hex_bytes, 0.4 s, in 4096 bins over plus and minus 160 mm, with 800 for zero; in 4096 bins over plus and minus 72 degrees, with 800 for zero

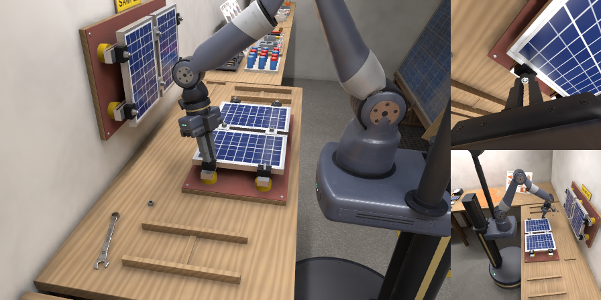R -40 506 805, 21 96 -18, 65 0 76, 12. Base. Camera 604, 0 52 86, 100 -1 0

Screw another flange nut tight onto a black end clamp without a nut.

7FF8087F97FA7FF802CA7800800800
